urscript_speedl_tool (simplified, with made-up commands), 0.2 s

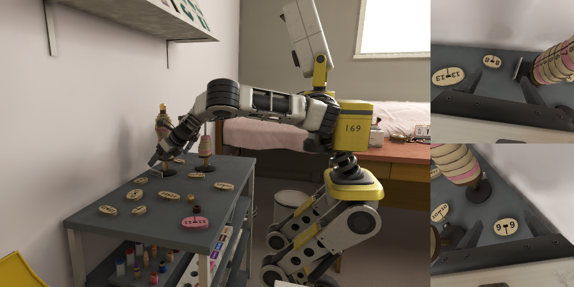R -179 325 1261, -46 71 -54, -76 0 65, 88. L -219 297 987, -61 73 31, 45 0 89, 82. Base. Camera 391, 0 23 97, 100 0 0

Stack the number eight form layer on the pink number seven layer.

right: speedl(in_tool([0.003, 0.003, 0.000, 0.00, 0.00, 0.00]), a=5)
right: rq_move(52)
left: speedl(in_tool([0.082, -0.094, 0.180, -0.10, 0.06, 0.11]), a=5)
left: rq_move(66)
set_base([0.000, 0.000, 0.00])
